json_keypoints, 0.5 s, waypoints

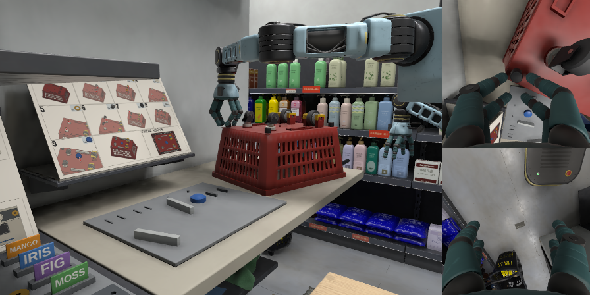R 334 -301 47, 0 0 -100, 0 100 0, 112, tips 19 -66 131, 19 66 131, -19 66 131, -19 -66 131. L 543 417 199, 2 1 -100, -87 -50 -2, 28, tips 19 23 131, 19 -22 131, -19 -16 129, -19 15 129. Base. Camera -417 1023 303, 84 -51 -17, -52 -85 0
{"right": {"points": [333.9, -301.1, 166.6, 333.7, -366.9, 46.6, 333.7, -235.2, 46.6], "thumb": [18.6, -65.9, 131.2], "index": [18.6, 65.7, 131.2], "middle": [-18.6, 65.7, 131.2], "ring": [-18.6, -65.7, 131.2]}, "left": {"points": [541.3, 416.5, 319.0, 522.1, 405.3, 198.6, 564.2, 429.5, 199.5], "thumb": [18.7, 23.0, 130.5], "index": [18.6, -21.7, 130.8], "middle": [-18.6, -15.8, 129.2], "ring": [-18.6, 15.4, 128.7]}, "base": [0.0, 0.0, 0.000]}

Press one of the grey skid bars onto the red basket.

{"right": {"points": [333.9, -301.1, 166.6, 333.6, -367.0, 46.6, 333.6, -235.3, 46.5]}, "left": {"points": [545.5, 418.9, 343.1, 525.7, 407.3, 222.7, 569.3, 432.4, 223.6], "thumb": [18.7, 23.2, 131.5], "index": [18.6, -23.2, 130.8], "middle": [-18.6, -22.1, 130.7], "ring": [-18.6, 22.3, 130.3]}, "base": [0.1, 0.0, 0.000]}
